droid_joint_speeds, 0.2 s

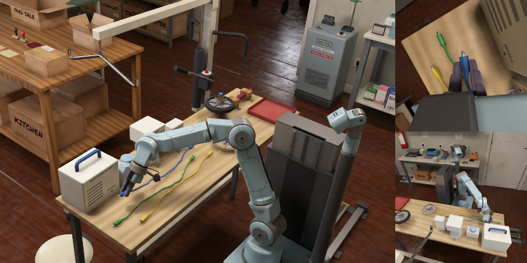R joints 88 19 41 93 -4 57 -60, 410 -412 80, 52 -10 -85, -21 -98 -1, 14. Torso joints 194. Base. Camera 1273 532 1174, -67 -50 -54, -62 78 6

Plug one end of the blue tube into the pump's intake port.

[-0.43, -0.19, -0.48, 0.08, -0.20, -0.38, 1.29, 1.00, 0.000, 0.000, 0.000, 0.00]
